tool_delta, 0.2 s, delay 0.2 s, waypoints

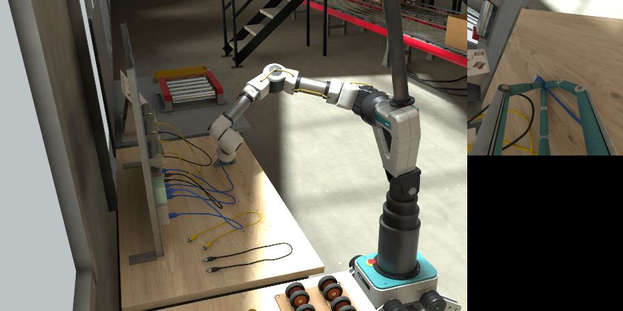R -121 975 1983, -21 67 72, 18 75 -64, 8, tips 0 -14 201, 9 1 199, -8 1 200. Base. Camera 986, -3 43 90, 100 7 0

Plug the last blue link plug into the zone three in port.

R500493493500500500492t500510497i493500498m507499498 B500500500
